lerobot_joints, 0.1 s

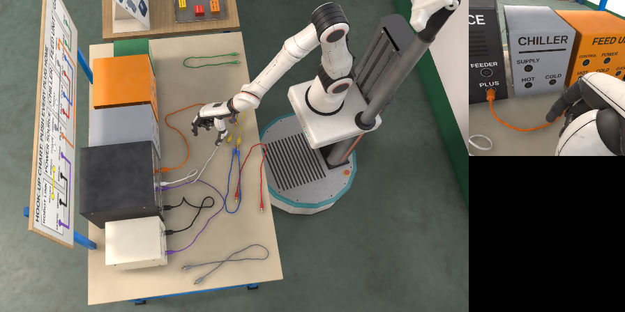R joints 3 12 138 30 -17 29, 599 -7 130, 31 35 -88, 71 -71 -4, 55, tips 21 14 177, 21 118 178, 9 62 105, -14 57 94, -30 55 85. Torso joints 584. Base. Camera 763 695 1683, -15 -35 -93, -94 33 3
{"j1.pos": 2.8, "j2.pos": 12.2, "j3.pos": 137.8, "j4.pos": 30.3, "j5.pos": -16.7, "j6.pos": 28.6, "grip.pos": 40, "thumb_x.pos": 21.5, "thumb_y.pos": 14.2, "thumb_z.pos": 176.7, "index_x.pos": 21.1, "index_y.pos": 118.4, "index_z.pos": 178.1, "middle_x.pos": 9.2, "middle_y.pos": 61.6, "middle_z.pos": 105.0, "ring_x.pos": -13.8, "ring_y.pos": 57.0, "ring_z.pos": 93.8, "little_x.pos": -30.1, "little_y.pos": 55.1, "little_z.pos": 84.7, "t1.pos": 584.4, "forward.pos": 0.0, "left.pos": 0.0, "turn_left.pos": 0.0}

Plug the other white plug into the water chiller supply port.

{"j1.pos": 5.6, "j2.pos": 12.5, "j3.pos": 137.6, "j4.pos": 7.9, "j5.pos": -15.5, "j6.pos": 44.8, "grip.pos": 40, "thumb_x.pos": 21.3, "thumb_y.pos": 14.3, "thumb_z.pos": 176.6, "index_x.pos": 21.8, "index_y.pos": 118.7, "index_z.pos": 178.3, "middle_x.pos": 9.2, "middle_y.pos": 61.7, "middle_z.pos": 104.7, "ring_x.pos": -13.9, "ring_y.pos": 57.1, "ring_z.pos": 93.8, "little_x.pos": -30.5, "little_y.pos": 55.4, "little_z.pos": 84.6, "t1.pos": 584.4, "forward.pos": 0.1, "left.pos": -0.1, "turn_left.pos": 0.0}
